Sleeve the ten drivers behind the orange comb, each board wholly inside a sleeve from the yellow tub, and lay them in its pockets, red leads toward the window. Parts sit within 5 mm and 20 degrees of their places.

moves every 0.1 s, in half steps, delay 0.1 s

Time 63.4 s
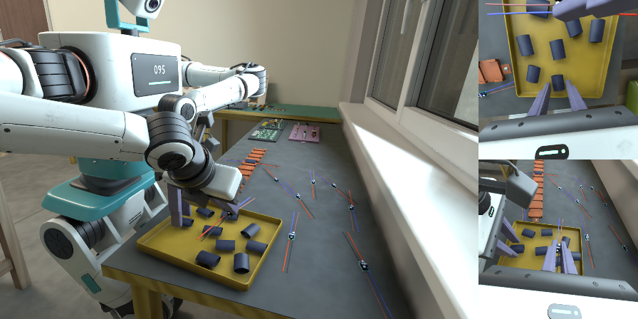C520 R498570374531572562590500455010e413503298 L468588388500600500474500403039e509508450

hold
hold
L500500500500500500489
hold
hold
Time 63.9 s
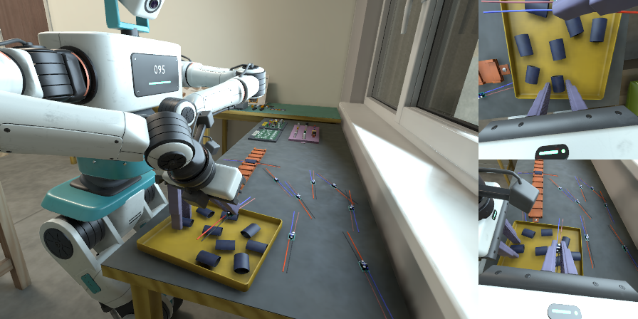C520 R498570374531572562590500455010e413503298 L468589388500600500474500403039e508509450

hold
hold
hold
L500492500500500500497
L500484500
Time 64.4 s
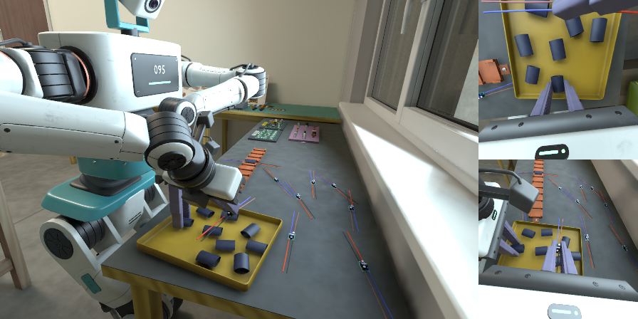C520 R498570374531572562590500455010e413503298 L468589388500600500474500403030e508509450

L500470500
L502456502500502500500
L512456511500510498500
L525466519500524498500
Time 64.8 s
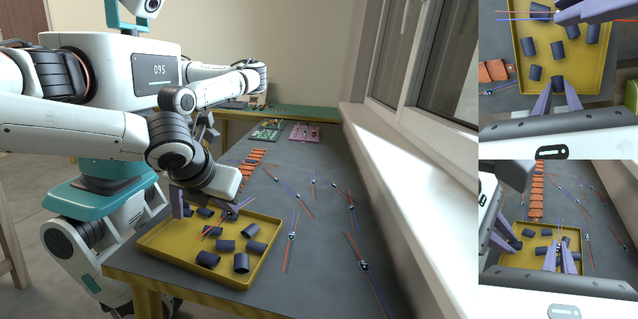C520 R498570374531572562590500456010e413503298 L468582388500600499472499404030e509505450

L546482538500546498500
L564494555498564498500
L577500566498576496500
L585500570498584496500
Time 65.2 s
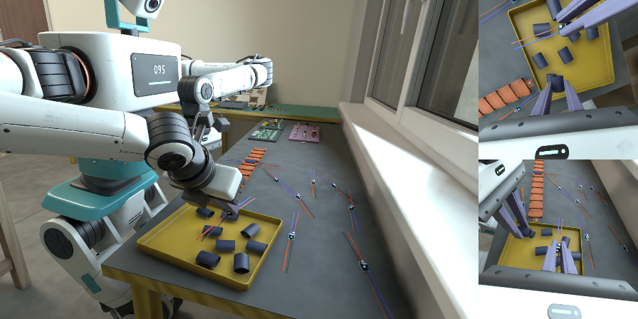C520 R499570374531572562590500455010e413503298 L479578398502600498438499421030e514502461

L587500572496586498500
R500500502 L587500572496586498500
R502500508 L587500572496588498500
R503500518 L585500570496586498500
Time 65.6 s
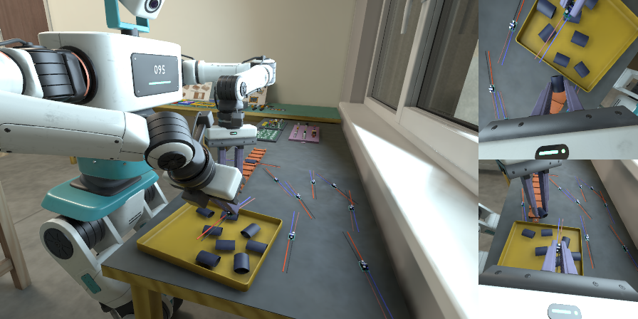C520 R499570374531572562590500455010e413503298 L499578413501600493403499475030e520502486

R506500544 L577500566496580500500
R509500568 L569500559498570500500
R510500579 L554502547498556500500
R511498575e565480515 L539502532498540500500
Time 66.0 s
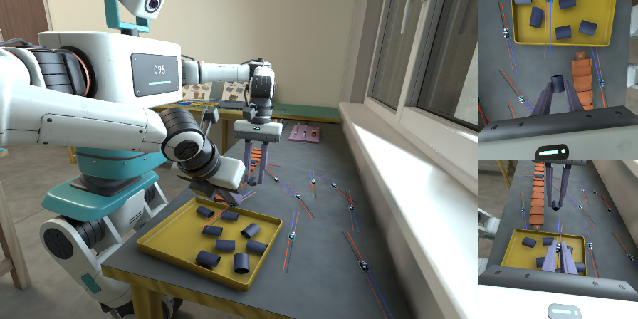C520 R500570385531572562590500456010e420502298 L515578427497599491405500530030e518503507

R507498556e549480512 L523500517500524500500
R504500534e532488509 L510498508
R501500516 L504498502500504498500
L502500500500502498500
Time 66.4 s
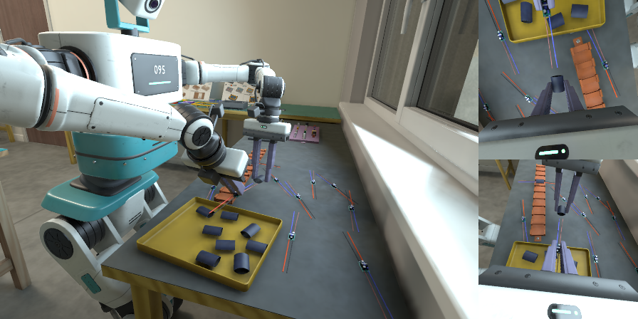C520 R502570396531572562590500456010e432498301 L519578431495599491410499544030e517504512

hold
hold
hold
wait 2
R502500502 L498500498
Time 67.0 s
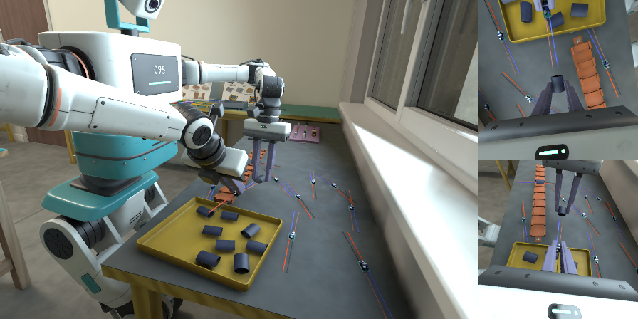C520 R502570396531572562590500456010e432498302 L519578431495599491411500545030e517504512

R504500506 L496500494
R509502516 L491498484
R513504527 L487496473
R518504535 L484496465
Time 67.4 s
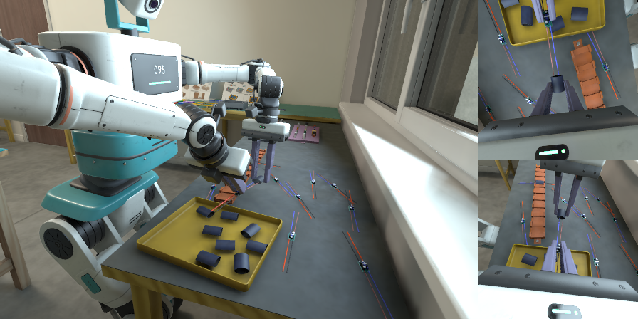C520 R503570399531572562590500456010e435498302 L518578428495599491411500545030e518504510

R520506537 L480496463
R519508533 L482496465
R513506527e533492520 L485496471
R509504518 L491498482
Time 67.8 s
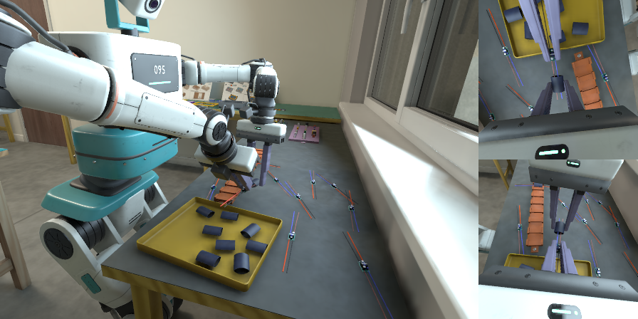C520 R507571406531572562590500456010e444497307 L514577421495599491411500545030e519504502

R506502510 L494498490
hold
hold
R500500500
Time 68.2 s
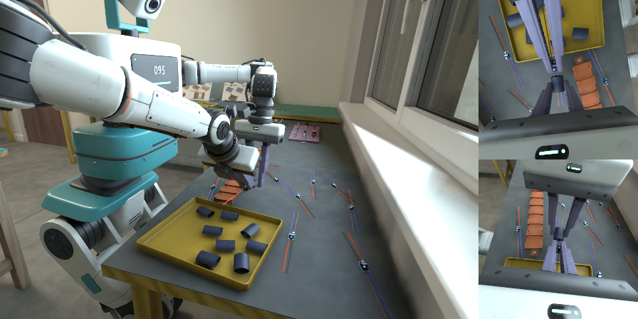C520 R508572408531572562590500455010e447496309 L513577419495599491411500545030e520504499

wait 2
R502502502
R504502506
R505502514
R507504518
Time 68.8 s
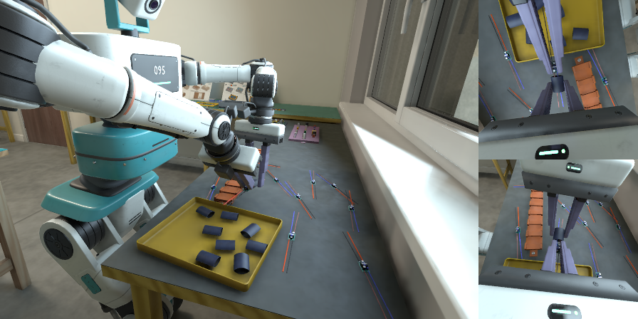C520 R508572409531572562590500455010e448496309 L513577419495599491411500545030e520504500

R507504514
R506502510
hold
hold
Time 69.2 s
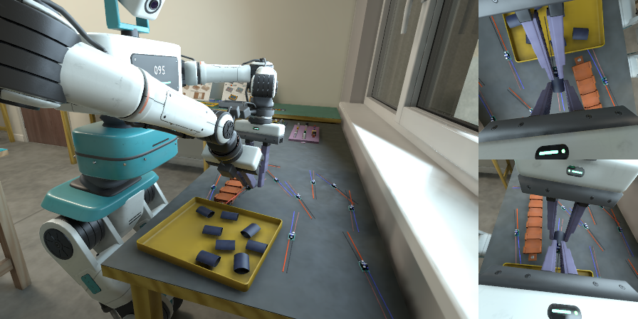C520 R510573412531572562590500456010e452496311 L513577419495599491411500545030e520504500

hold
R500500500500500500506
hold
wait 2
R498500496
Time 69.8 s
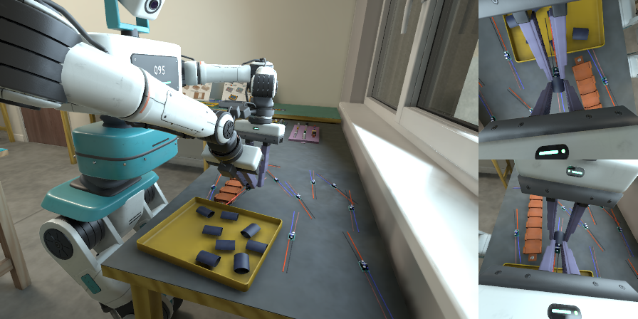C520 R510573412531572562590500456016e452496312 L513577419495599491411500545030e520504500

R495500488
R487504475
R482512465
R481516467
